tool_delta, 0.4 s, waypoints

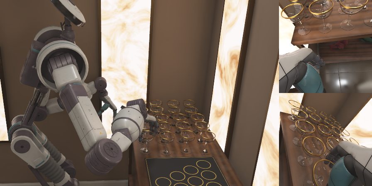R 74 908 1590, 1 100 0, 69 -1 73, 76, tips 22 8 153, 30 104 155, 6 104 155. L -195 985 1907, -31 87 -39, -81 -46 -37, 119, tips 21 14 152, 30 -130 154, 6 -130 154. Base. Camera 1732, 1 38 93, 100 -4 0

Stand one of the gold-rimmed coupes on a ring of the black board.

R500500479500500500484t500508500i500490499m500496499 Li500500500m500500500
